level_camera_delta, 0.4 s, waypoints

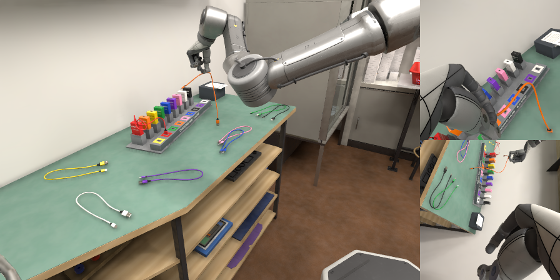R 628 203 1369, -28 64 71, -93 0 -36, 10, tips 15 32 134, 16 69 136, 7 47 81, -11 44 71. L -39 281 1084, 9 99 8, 69 0 -73, 0, tips 19 -46 123, 20 -58 124, 7 -49 67, -11 -47 60. Base. Camera 1373, -2 48 88, 100 4 0

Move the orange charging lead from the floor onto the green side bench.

R500500500500500500501t500499500i500500500m500500500r500500499 L453612404497488502500t504470481i507529477m500501501r500500500 B500500500
